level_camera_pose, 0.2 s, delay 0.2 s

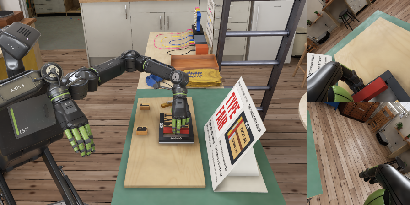R -242 563 811, 0 100 0, 65 0 -76, 96, tips 15 -12 123, 21 106 124, 4 106 125, -13 107 122, -28 104 102. L 75 760 1167, -1 100 0, 4 0 100, 15, tips 15 -30 125, 24 -60 125, 7 -60 126, -10 -42 56, -22 -42 51. Base. Camera 828, -1 47 88, 100 3 0
R439641453500600500565500424096t500500500i500500500m500500500r500500500l500500500 L519690542499600500504500600015t500500500i500500500m500500500r500500500l500500500 B500500500

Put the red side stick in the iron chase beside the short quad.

L519691542505600501505499600000t502477492i498508497m499510495
